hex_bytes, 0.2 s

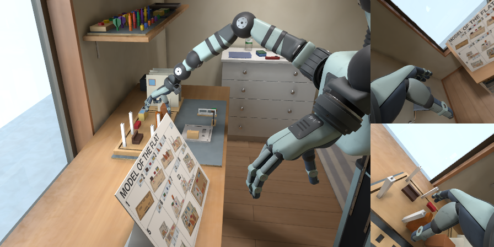R -121 543 1183, -4 100 0, -99 -4 16, 81, tips 13 -10 103, 20 89 104, 5 89 105, -8 34 55. L 148 297 380, 0 100 0, 99 0 11, 81, tips 13 10 103, 18 -89 104, 3 -89 105, -11 -90 102. Base. Camera 1458, -1 46 89, 100 1 0

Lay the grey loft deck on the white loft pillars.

7C975F7C68097E19FF1037FF86E80D7FF7A38088017CF7FB8008008008077FC7FF800800800000800800800800800800800800800800800800800800800
